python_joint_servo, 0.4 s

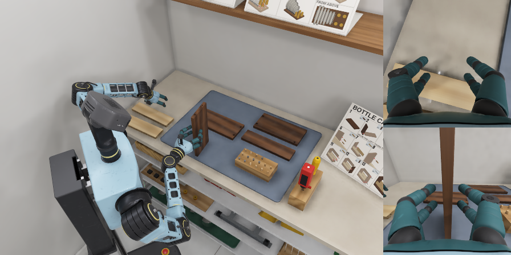R joints 22 -5 -73 90 121 42 -16, 442 236 167, 82 57 0, 57 -82 0, 40, tips 18 -28 131, 19 28 131, -19 28 131, -19 -28 131. L joints 89 108 -111 103 -127 45 -31, 380 644 79, 41 40 -82, 71 -71 0, 70, tips 19 43 131, 19 -43 131, -19 -43 131, -19 43 131. Torso joints 755. Base. Camera 82 -797 1291, 22 67 -71, 92 -39 -8
right.servo_j([0.381, -0.088, -1.280, 1.574, 2.117, 0.740, -0.272])
right.gripper.move(0.040)
right.move_thumb(0.018, -0.028, 0.131)
right.move_index(0.019, 0.028, 0.131)
right.move_middle(-0.019, 0.028, 0.131)
right.move_ring(-0.019, -0.028, 0.131)
left.servo_j([1.554, 1.887, -1.939, 1.802, -2.216, 0.789, -0.539])
left.gripper.move(0.070)
left.move_thumb(0.019, 0.043, 0.131)
left.move_index(0.019, -0.043, 0.131)
left.move_middle(-0.019, -0.043, 0.131)
left.move_ring(-0.019, 0.043, 0.131)
torso.move(0.755)
base.move(0.000, 0.000, 0.000)

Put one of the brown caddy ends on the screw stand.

right.servo_j([0.340, -0.010, -1.321, 1.703, 2.114, 0.794, -0.297])
right.move_thumb(0.018, -0.028, 0.132)
right.move_index(0.019, 0.029, 0.131)
right.move_middle(-0.019, 0.029, 0.131)
